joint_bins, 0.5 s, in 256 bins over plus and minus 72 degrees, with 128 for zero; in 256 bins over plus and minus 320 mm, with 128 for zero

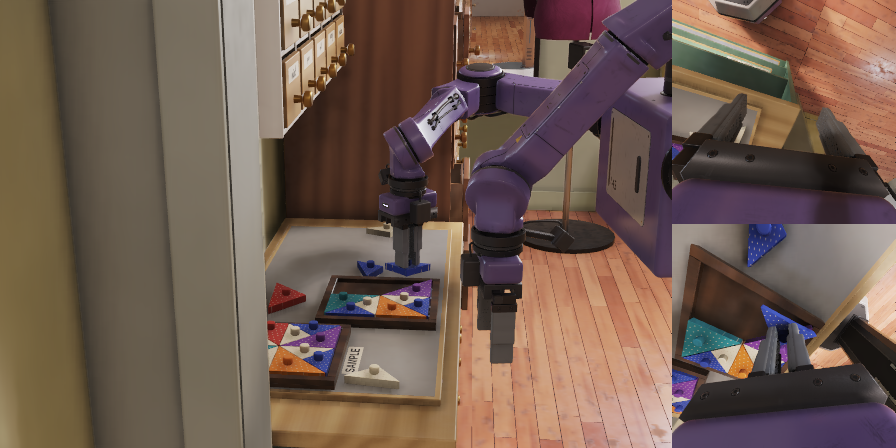R joints 96 44 79 109 -58 -99 -27, 467 -139 76, 0 0 -100, -84 -53 0, 15. L joints 168 17 -6 129 -13 -46 21, 390 310 124, 0 0 -100, 0 100 0, 94. Torso joints 710. Base. Camera 612 1492 666, -1 -95 -31, -100 2 -2

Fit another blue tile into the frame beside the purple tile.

126 128 127 127 125 130 127 34 128 128 128 128 128 128 128 255 128 128 128 128
